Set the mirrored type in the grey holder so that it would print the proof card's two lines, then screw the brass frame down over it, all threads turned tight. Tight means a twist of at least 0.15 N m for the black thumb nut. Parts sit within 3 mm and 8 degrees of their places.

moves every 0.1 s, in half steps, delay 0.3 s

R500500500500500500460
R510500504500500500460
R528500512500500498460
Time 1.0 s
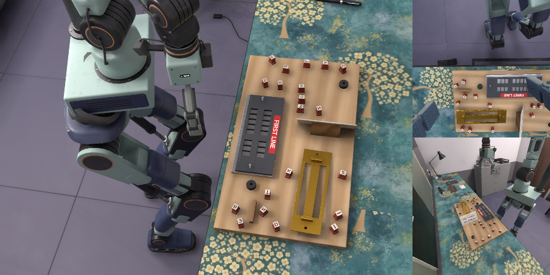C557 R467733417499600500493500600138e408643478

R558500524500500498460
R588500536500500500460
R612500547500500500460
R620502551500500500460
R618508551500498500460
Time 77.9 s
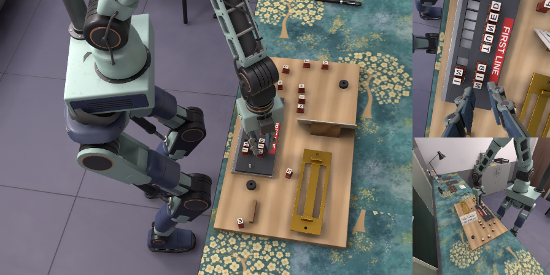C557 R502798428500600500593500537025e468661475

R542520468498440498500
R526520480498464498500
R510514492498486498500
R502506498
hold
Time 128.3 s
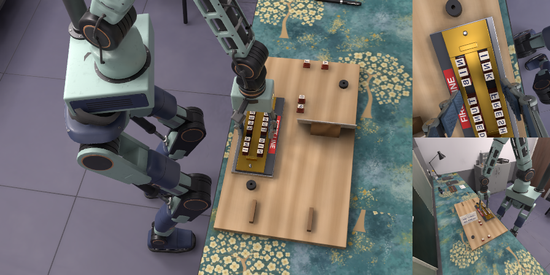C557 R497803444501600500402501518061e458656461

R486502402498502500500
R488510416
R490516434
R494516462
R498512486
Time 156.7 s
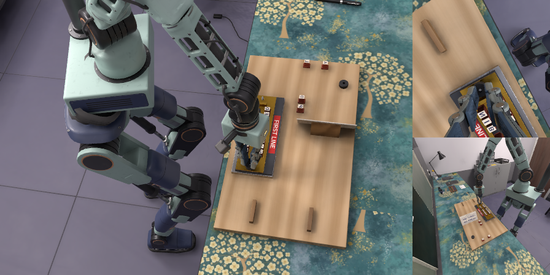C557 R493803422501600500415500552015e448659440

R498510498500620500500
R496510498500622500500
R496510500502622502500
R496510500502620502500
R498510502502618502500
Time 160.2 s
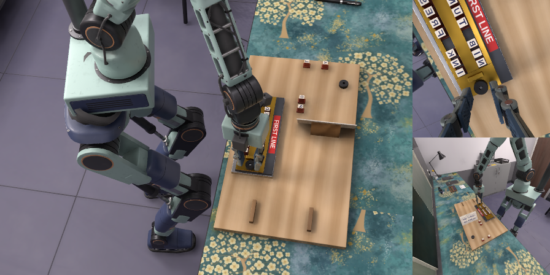C557 R492801421500600500597500475032e463659462

hold
hold
R500508500
R500514500
R500516498
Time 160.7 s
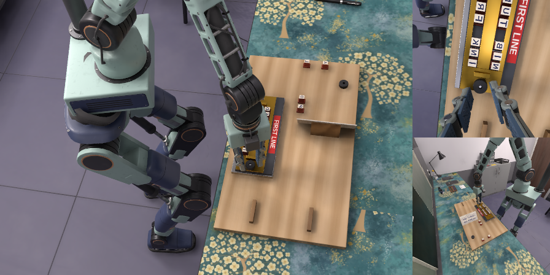C557 R493801420500600499597500523032e461659458

R500512500
R500508500
R500504500500500500482
hold
hold
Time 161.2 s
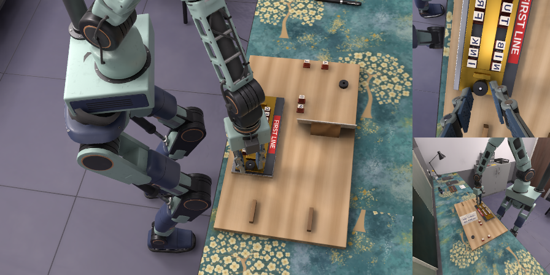C557 R493804420500600500597500523032e463660457

hold
hold
hold
R500500500500502500500
R498500500500516500500
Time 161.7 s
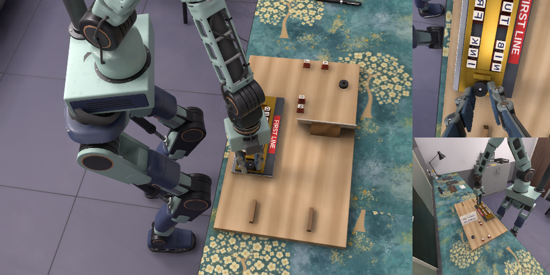C557 R493805420500600500597500523024e463661457

R498500500502534500500
R498500500502554500500
R496500500500568500500
R496500502500574500500
R496500502500568500500
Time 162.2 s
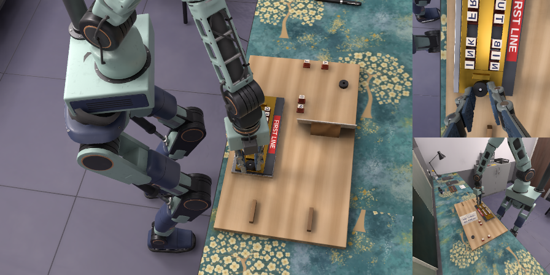C557 R493805420500600500599500511023e463661457

R498500500500546500500
R498500500500524500510
R500500500500510500508
hold
hold
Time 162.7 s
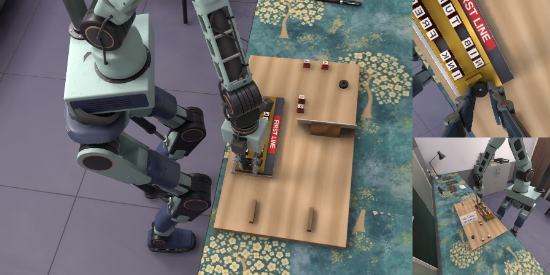C557 R492805420500600500590500456024e466661462

hold
R500494500
R500488500
R500484500
R500486500
R500490500
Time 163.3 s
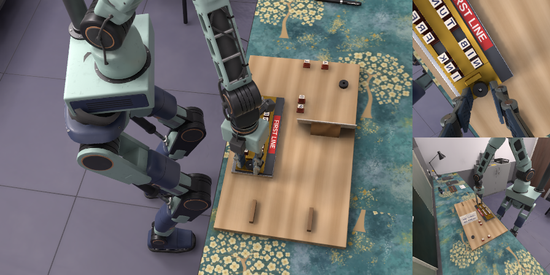C557 R492804420500600500588500452032e466661462

hold
hold
hold
R512486512500490500500
R528468528500478500500
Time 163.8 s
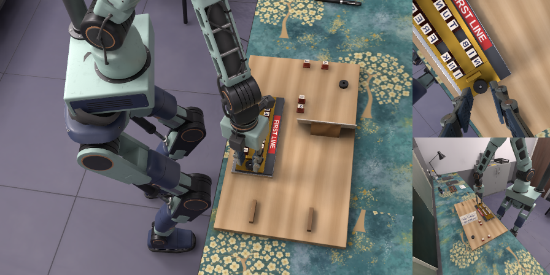C557 R492801420500600500588500453032e465660464

R554448552500462500500
R574438572500446500500
R586442582500436502500
R590452586500432502500
R592474586500432500500
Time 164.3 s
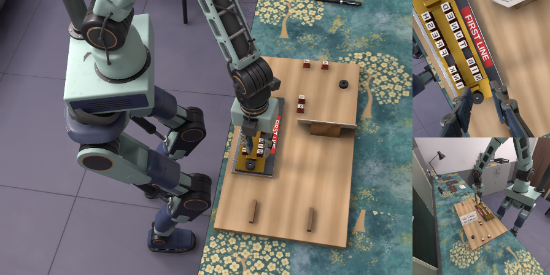C557 R500793428500600500596500472032e462657469

R590492586500432498500
R592500588500432498500
R590502588500434500500
R590510586502434500500
R590524584502434498503
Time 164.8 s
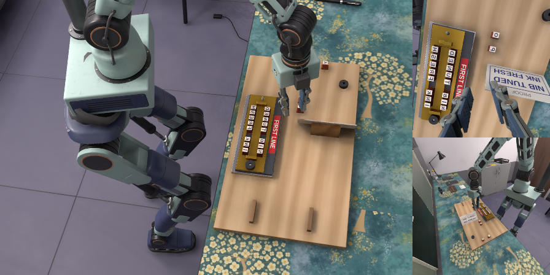C557 R524785451500600499594500535032e463657478

R590542584502434498500
R588556584500436498500
R578562572500444498500
R558558554500458498500
R534546530502474498500
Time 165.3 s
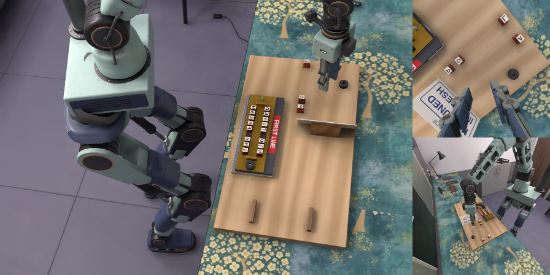C557 R549792475499600500555501583035e477668483

R514530512
R504512500
R502502498500500498500
R500500498
hold
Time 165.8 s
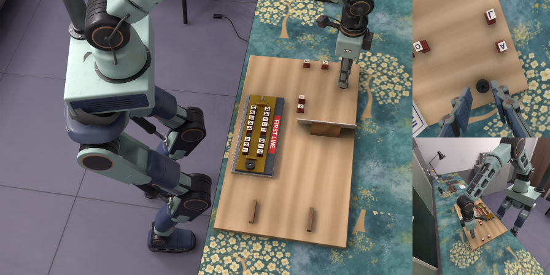C557 R559804485499600500531500595035e489682486

R500502500
R500510502
R502518504
R502524504
R500526502
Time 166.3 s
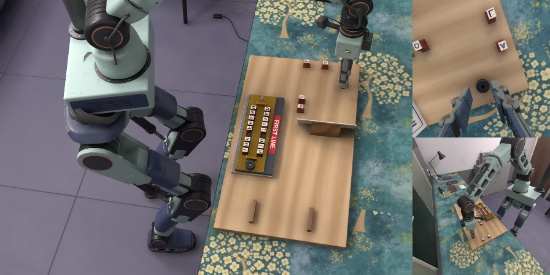C557 R559804485500600500531500595035e489682486

R500518500
R500508500500500498481
hold
hold
hold
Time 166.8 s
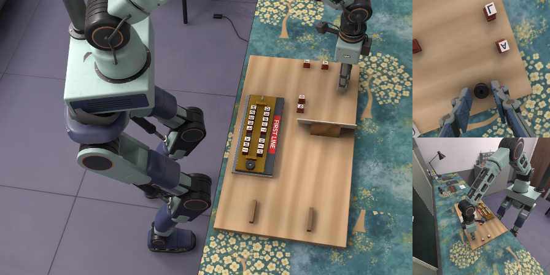C557 R560809486500600500531500595035e491685486

hold
hold
R500498500
R500486500500500500504
R498472498500498500500
R488456496500490500500
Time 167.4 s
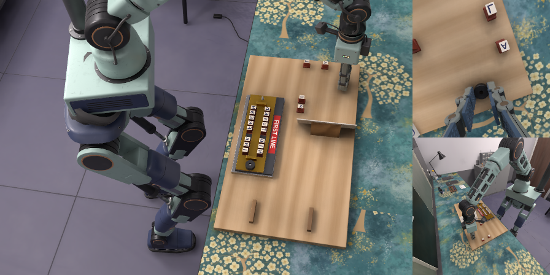C557 R560810486500600500531500595023e491685486

R472446494500478502500
R440444488500450502500
R408450482500420500500
R386470477500402500500
R376488475498394502500
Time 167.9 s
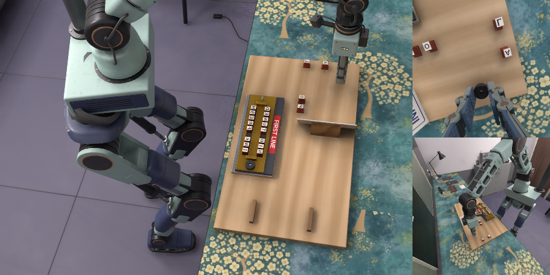C557 R556799485500600500518500598023e486678485

R372500475498390502500
R374500475498390502500
R380504477500396502500
R396510480500410502500
R428520486500438502500
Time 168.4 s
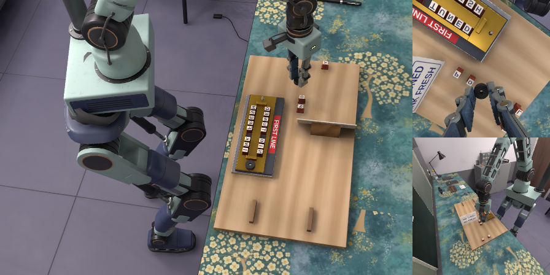C557 R524794478501600500431501572023e467659474

R458528492498462502500
R484526496498484502500
R496520500500496502500
hold
hold
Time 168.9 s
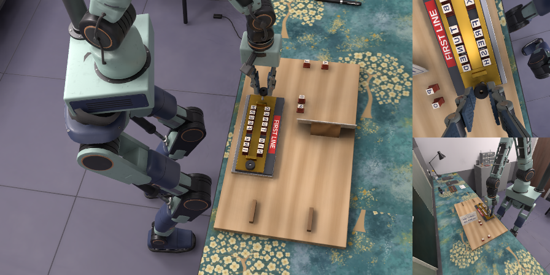C557 R503798474500600500402500519023e456654468

hold
hold
R500506498
R498510498
R498510500
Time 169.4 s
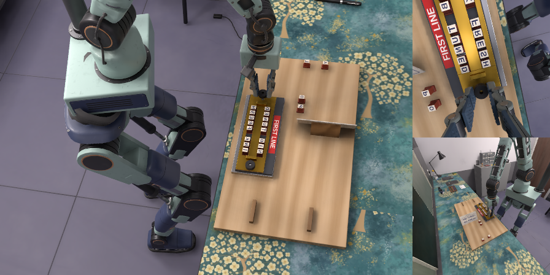C557 R503800475500600500402500519023e458655468

R500510500
R500510500
R500508500
R500506500
R500504500500500500510
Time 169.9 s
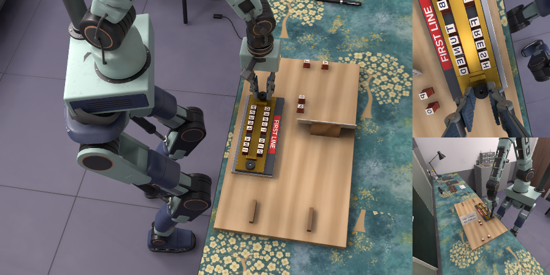C557 R503803474500600500402500519023e460656467

R500504500500500500508
hold
hold
hold
R500492500
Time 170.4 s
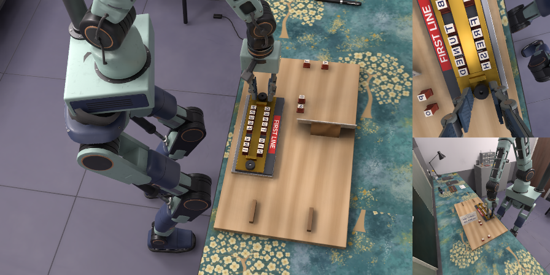C557 R503804474500600500402500519032e461656467

R500486500500498500500
R500486500500484500500
R500490500500472500500
R500494500500480500500
hold
hold
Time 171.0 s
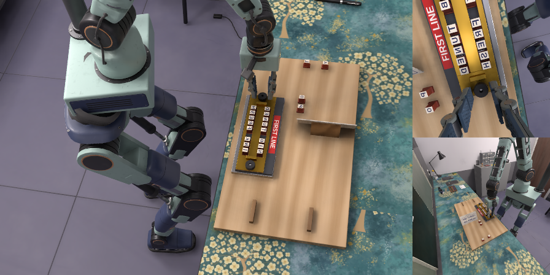C557 R503801474500600500401500514032e459655467

hold
R500504500500456500484
R500506500500412500500
R500506500500394500500
R500502500500394500500
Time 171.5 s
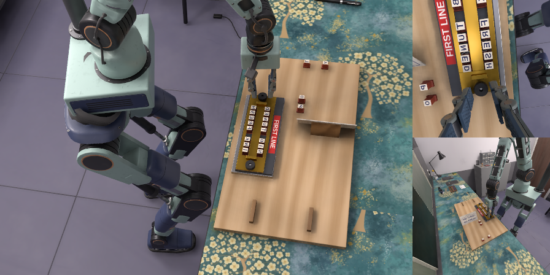C557 R503801474500600500400500502031e458655466

R500500500500396500500
R500500498500396498500
R500500498500396498500
R500500500500396500500
R500500500498396500500
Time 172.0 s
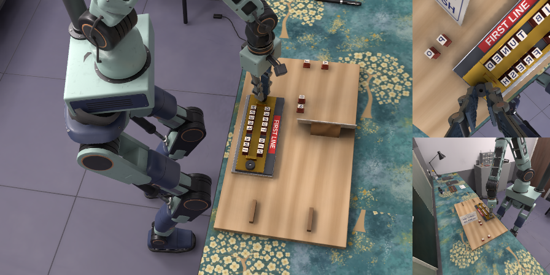C557 R503801474500600500443500418016e458657458

R500502500498410500500
R500506500500488500500
R502512500502572500500
R500510500502612500500
R502510500500624500500
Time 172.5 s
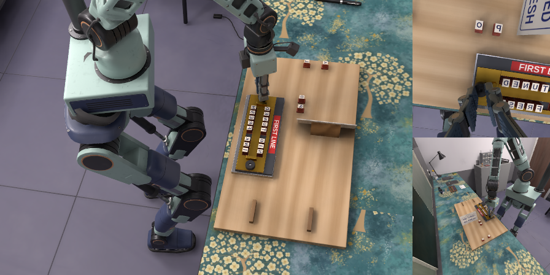C557 R503802474500600500525500403016e458660448

R502510500500622500500
R502510500500624500500
R502510500500624500500
R502510500500624500500
R502510500500622500500
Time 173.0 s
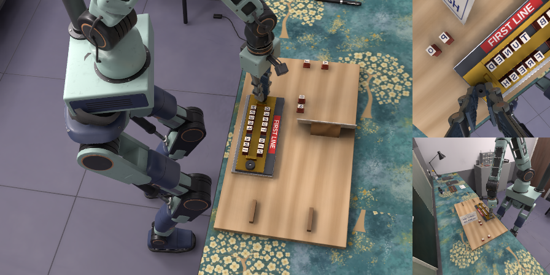C557 R502802474500600500431500428016e459658457

R502510500500622500500
R502510500500624500500
R500510500500626500500
R500510500500622500500
R500510500500622500500
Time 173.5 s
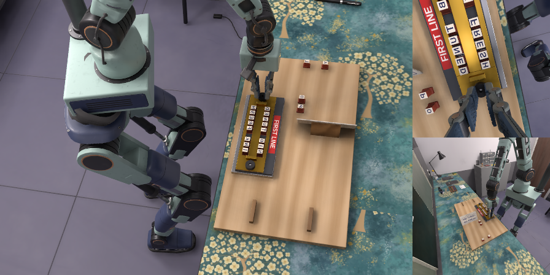C557 R503802474500600500405500530016e460656467

R500510500500622500500
R500510500500622500500
R500512502502622500500
R500512502502624500500
R500512502500622502500
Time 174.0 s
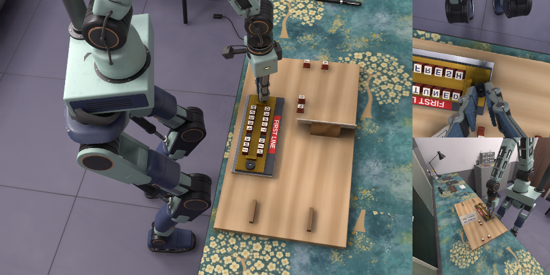C557 R503802474500600500484500599016e460655477

R500512502500622502500
R500512504502622500500
R500512504502622500500
R500512504502622500500
R500512506500622500500
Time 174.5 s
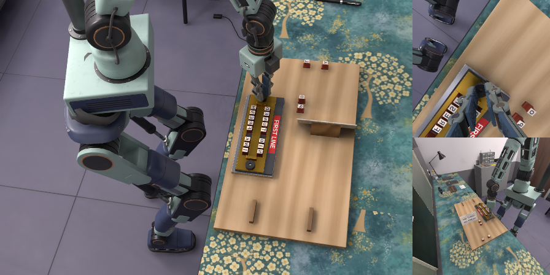C557 R503802474500600500582500557016e461656486

R500512506500622500500
R500512506502622500500
R500512506502620500500
R502512506502622502500
R502512506502622502500
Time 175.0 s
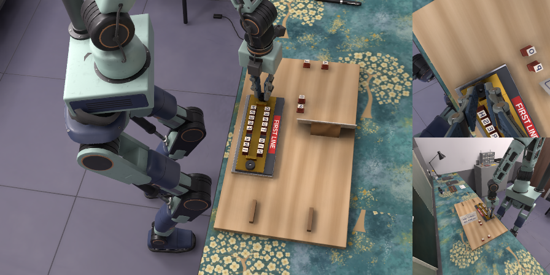C557 R503802474500600499588500452016e462658497

R502512506502622500500
R502506506502620500500
R502500506502614500500
R502500506500572500500
R500500502500528500500
